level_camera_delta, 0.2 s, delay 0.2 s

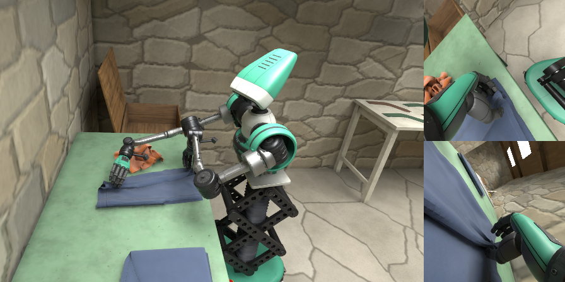R -340 913 1202, -28 76 -58, 31 -50 -81, 36, tips 15 21 125, 21 73 125, 4 73 125, -12 73 122, -28 75 109. L 2 910 1383, 4 94 -33, 15 -33 -93, 37, tips 15 -21 124, 22 -73 125, 4 -73 125, -12 -73 121, -27 -75 109. Base. Camera 1750, 5 47 88, 99 -11 0

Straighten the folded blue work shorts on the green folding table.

R500499502500500500499t500500500i501500500m500501500r500500500l501500501 L500500501500500500501t500500500i500500500m500499501r500499500l500500500 B500500500
